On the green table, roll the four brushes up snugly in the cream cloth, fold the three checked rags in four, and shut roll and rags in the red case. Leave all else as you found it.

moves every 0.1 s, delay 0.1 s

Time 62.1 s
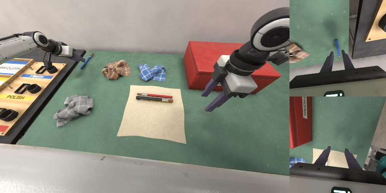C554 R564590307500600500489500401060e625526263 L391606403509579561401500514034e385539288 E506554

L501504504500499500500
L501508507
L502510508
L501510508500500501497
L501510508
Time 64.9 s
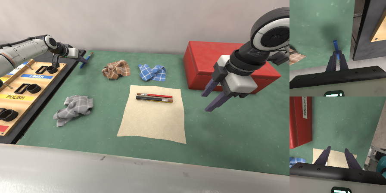C554 R564590307500600500489500401060e625526263 L392611408507579561401499513012e392543294 E506554

L502479490
L502479491
L505481490
L508483489500501500500
L514488487500505500500
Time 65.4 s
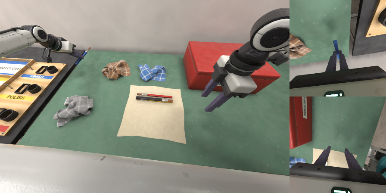C554 R564590307500600500489500401060e625526263 L394600403508579561401500513012e385535288 E506554

L520492484500509500500
L525495483500511500500
L528497481500512499500
L529498481499512499500
L528498481499511500500
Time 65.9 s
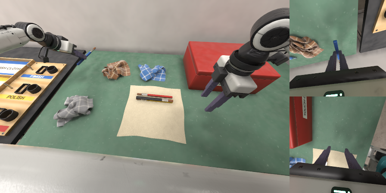C554 R564590307500600500489500401060e625526263 L405596394518578560404500529012e379534281 E506554

L529498481500511500500e495497492
L529497480500511500500e495497493
L529497480500512499500e496498494
L528498481500512499500
L528498481500511500500
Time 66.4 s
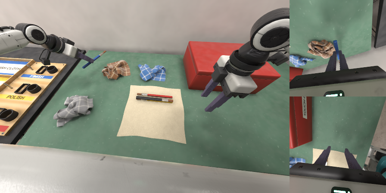C554 R564590307500600500489500401060e625526263 L421594384530578554412500548012e376532277 E506554

L528498480499511500500
L528498480499511500500
L529498480500511500500
L529497480500512499500
L528497480500512499500
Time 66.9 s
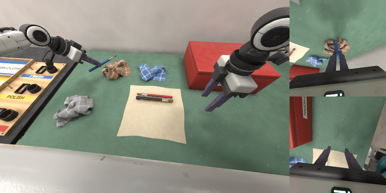C554 R564590307500600500489500401060e625526263 L437593373540579547424499565012e375533275 E506554

L528498480500511500500
L528498480500511500500e502496502
L528498481499511500500
L528499482499511500500
L528501483500512500500
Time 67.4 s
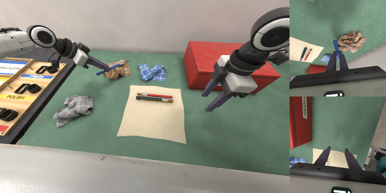C554 R564590307500600500489500401060e625526263 L452592362549579537440500580012e375532276 E506554

L528502484500512499500
L528503486500511499500
L528504487500511500500
L528504487500512500500
L528504487500512500500
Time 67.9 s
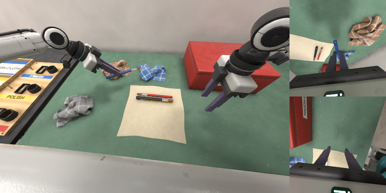C554 R564590307500600500489500401060e625526263 L468593354556579526459500591012e379533281 E506554

L527504487500511500500e511501513
L527504487500511500500e511500513
L528505486500511499500e513501514
L528505487500511499500
L527504487500511500500
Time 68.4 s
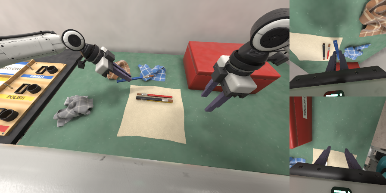C554 R564590307500600500489500401060e625526263 L483596346561579513480500598012e386534289 E506554

L527504487500511500500
L527504487500511500500
L526504487500511500500
L524505488500511500500
L521506489500511500500
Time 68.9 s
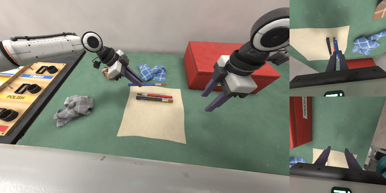C554 R564590307500600500489500401060e625526263 L498598339562579499501500600012e395537296 E506554

L516508493500507500500e513502508
L511511496
L507512498
L505514498
L504514500
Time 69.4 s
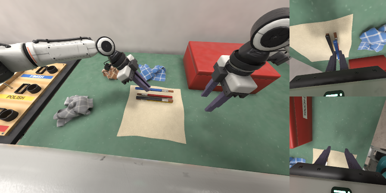C554 R564590307500600500489500401060e625526263 L506603336561579493512500599012e402539301 E506554

L503513500
L502508500
hold
L500500500
hold
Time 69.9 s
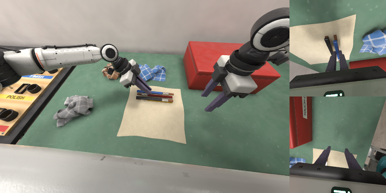C554 R564590307500600500489500401060e625526263 L507608335561579493512500599012e403542301 E506554

hold
L500502500
L500505500
L500506500
L500506501
L500504501
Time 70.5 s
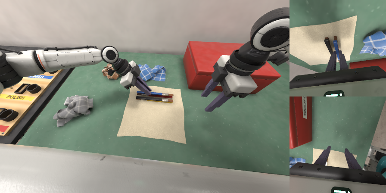C554 R564590307500600500489500401060e625526263 L507610336561579493512500599012e403543301 E506554

L500503500
hold
L500502500
L500502500
L500502500
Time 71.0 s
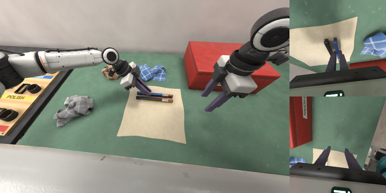C554 R564590307500600500489500401060e625526263 L507612336561579493511500599012e404544301 E506554

L500502500
L500502500
L500502500
hold
hold
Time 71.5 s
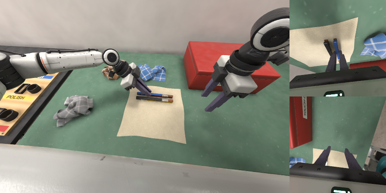C554 R564590307500600500489500401060e625526263 L507613336561579493512500599012e404544301 E506554

hold
L500500500500500500506
hold
L500500500500500500510
L500500500500500500507
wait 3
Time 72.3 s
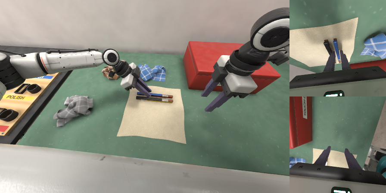C554 R564590307500600500489500401060e625526263 L507613336561579493511500599019e404544301 E506554

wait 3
L498495500
L496490500
L495487500e496491499
L496488500
R498501501 L496490500
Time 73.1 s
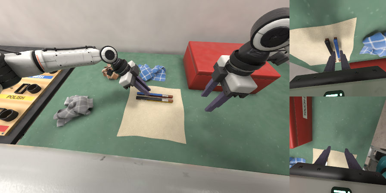C554 R564590307500600500489500401060e625526263 L506609336561579493511500599019e402542301 E506554

R496502503 L496491500500500501505
R492503506 L496494500501500505500
R488504508 L496497499501500509511
R485505510 L496499498501500510500
R483505512 L496500498501500511505
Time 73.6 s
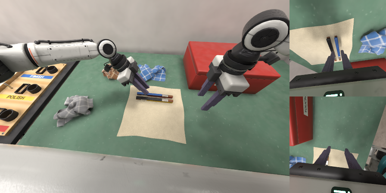C554 R560591309500600500489500401060e623527267 L504605336556583494511500599030e403538301 E506554

R483505512 L496501498501500511500
R483506512 L496501499501500511505
R482506512 L496500498501500511500e515483506
R482505512 L496500499502500511506
R482505512 L496500498502500511500
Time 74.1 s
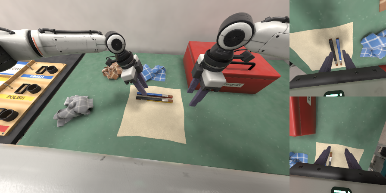C554 R551594315500600500489500401060e615528276 L501605334538593496511500599040e410530305 E506554

R482506512 L496500498501500511505
R483506512 L496500499501500511500
R483506513500501500500e483499513 L496500498501500511506
R483505513 L496499498501500510500
R482505512 L496499498501500510505
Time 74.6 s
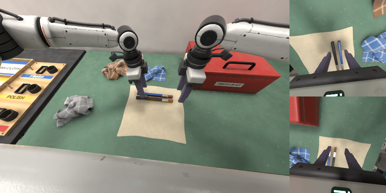C554 R541598322500600500489500401060e606528284 L499605334518598498511500599057e419524307 E506554

R484507511 L496500498501500511500
R486508510 L496501499501500511500
R489509507 L498503499501500507500
R492511505 L499505499
R494513503 L500506499
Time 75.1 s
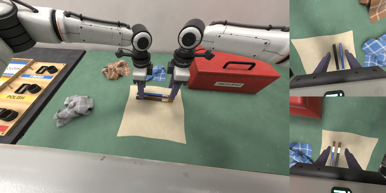C554 R533601328500600500488500401060e597530290 L497606333500600500511500599062e428521309 E506554

R496514503 L500506500
R497514502 L500507500
R497513502 L500507500
R497508501
R499503500
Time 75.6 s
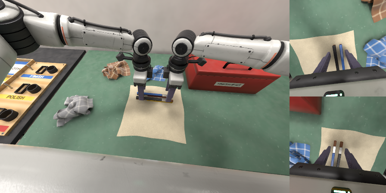C554 R530609329500600500488500401060e595534291 L497609333500600500511500599062e428523309 E506554

hold
hold
R500504500 L500504500500500500497
R500509500500500500497 L500509500500501500495
R500511501 L500511500
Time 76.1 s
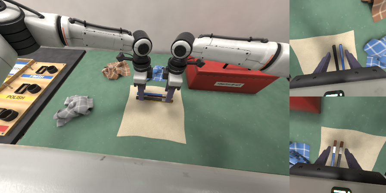C554 R530610329500600500488500401060e595535291 L497610333500600500511500599062e429523309 E506554

R500510501 L500511501500500499496e502503501
R500510500 L500511501
R500510500500499500494 L500510501500500500497
R500506500 L501506500
R500502500500500500497 L500502499500500500497
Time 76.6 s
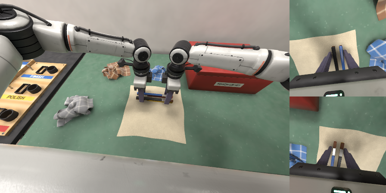C554 R530616329500600500489500401051e594538291 L497616333500600500512500599051e429526310 E506554

R500500499
R500500498501500500497 L500500499500500500497
L500500499
R500499499 L500499498500500500497
hold
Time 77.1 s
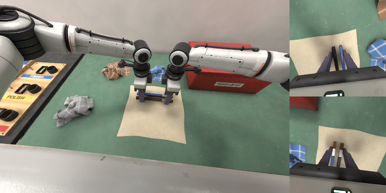C554 R530617329500600501489501401045e594538291 L497617332500600500512500599045e429526310 E506554

R500500499499500500494 L500500499500500500497
R500500499
R500500498 L500500499500500500497
L499500498
R500500499500500500495
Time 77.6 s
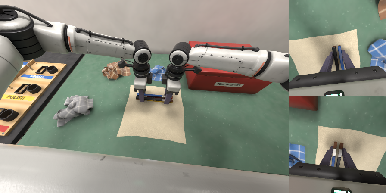C554 R530617328500600500489500401039e594538291 L497617332500600500512500599036e429526310 E506554

L500500499
R500500499500500500497 L500500499500500500495
R500500498
R500500498500500500497 L500500499500500500497
L500500498
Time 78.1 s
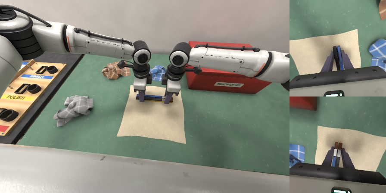C554 R530617327500600500489500401031e595538291 L497617331500600500512500599031e429526310 E506554

hold
hold
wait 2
R499500499500500500504 L500500500500500500504
R499500499501500500508 L500500500500500500508
hold
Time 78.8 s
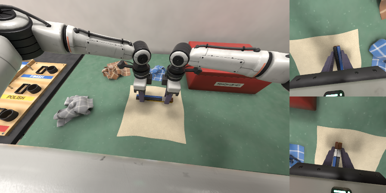C554 R530617327500600500489500401028e595538291 L497617331500600500512500599028e429526310 E506554

R500500500500501500500e500497500
Re500497500
hold
hold
hold
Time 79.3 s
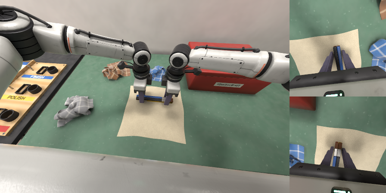C554 R530617327500600500488500401036e595538291 L497617331500600500512500599036e429526310 E506554

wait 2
R501492500 L498492500500499501500
R503485500 L497485500
R504482500 L497482501
R503483501500499500497 L497483502499500500497
R502487507 L498487507
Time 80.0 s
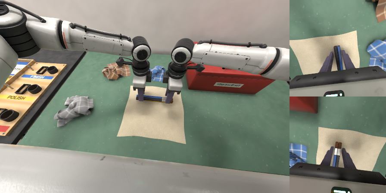C554 R531612327500600501488501401036e596536290 L496612331500600500511500599036e427523309 E506554

R503492514499500500500 L501492514
R503497521 L503497522
R503501527 L503502527
R503504529 L503504529
R503505528e487500506 L503504527e516505502
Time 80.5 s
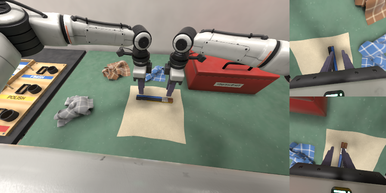C554 R532608336500600499489499401033e593535292 L496608340499600499511501599033e430524310 E506554

R503507519501500500497 L503507519
R501509510 L501510510501500500497
R500512505 L500512505
R501512504 L500512505
R501510503 L501510503
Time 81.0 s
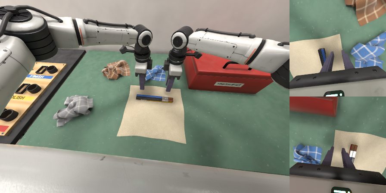C554 R533612345500600500489500401030e588536294 L497612349499600499511501599033e436527311 E506554

R500508502 L501508501
R499507500 L500507500
R500506500 L500506500
R500504500 L500504500
hold
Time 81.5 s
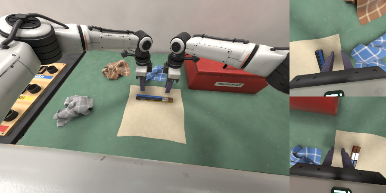C554 R533616346500600500489500401030e587538294 L498616350499600499511501599030e437530311 E506554

hold
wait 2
R500501500 L500501500
R500502500 L500502500
L500503500
R500502500 L500504500
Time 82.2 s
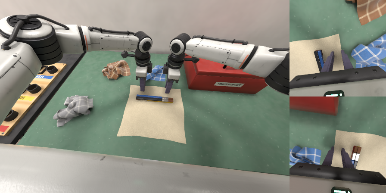C554 R533617346500600500489500401030e587539294 L498617350499600500511501599030e437530311 E506554

L500503500500500500500
R500502500500500500496 L499503499500500500496
R500502499
R500502498500500500490 L499503498499500500490
R500502498500500500490 L499503497
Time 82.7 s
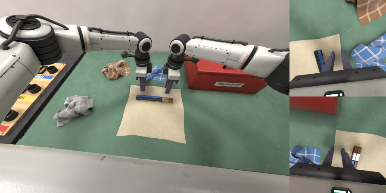C554 R533617345500600500489500401030e587539294 L498617350500600500511500599021e436530311 E506554

R500503498 L499504497500500500497
R500503498500500500497
R500503498499500500493 L499503497499500501497
R501502498
R501503498500500500497 L500504498499500500495
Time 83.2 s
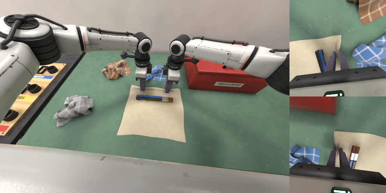C554 R533617345500600500489500401013e588539294 L498617349500600500511500599015e436530311 E506554

R500503498 L500504497
R500503498500500500497 L499503497500500500497
R500503497 L499503497
R500503497499500500497 L499503498500500501497
L499503498
